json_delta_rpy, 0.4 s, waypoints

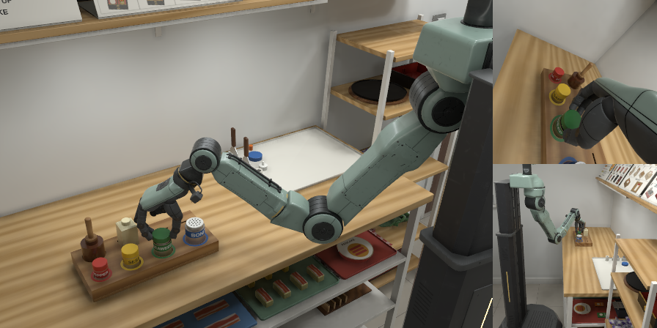R 364 580 105, 1 0 -100, 44 90 0, 41, tips 20 24 149, 31 83 150, 8 84 150, -13 52 68. Base. Camera -670 796 928, 79 -35 -51, -40 -92 2

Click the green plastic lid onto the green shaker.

{"arm": {"position": {"x": -0.4, "y": -0.2, "z": -14.0}, "grip": 0.22, "thumb": {"thumb_x": 0.8, "thumb_y": 16.0, "thumb_z": -2.8}, "index": {"index_x": -1.1, "index_y": -8.4, "index_z": -1.8}, "middle": {"middle_x": -0.2, "middle_y": -8.5, "middle_z": -2.6}, "ring": {"ring_x": 0.0, "ring_y": -0.7, "ring_z": 0.2}}}
